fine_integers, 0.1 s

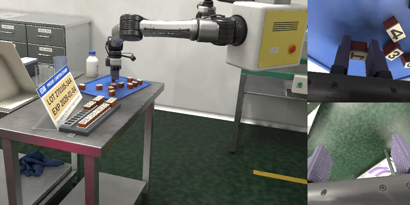R 561 -108 301, 0 0 -100, 0 -100 0, 94. L 545 482 52, 0 0 -100, -96 30 0, 26. Base. Camera -1077 1242 572, 80 -50 -35, -51 -86 5
56113,-10849,30100,31413,-2,4,9400,54453,48223,5162,-18624,25263,30,2619,0,0,0

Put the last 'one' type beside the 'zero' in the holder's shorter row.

56114,-10829,30100,31413,-2,5,9400,53053,49415,8262,-18068,25663,29,2252,3,-8,2
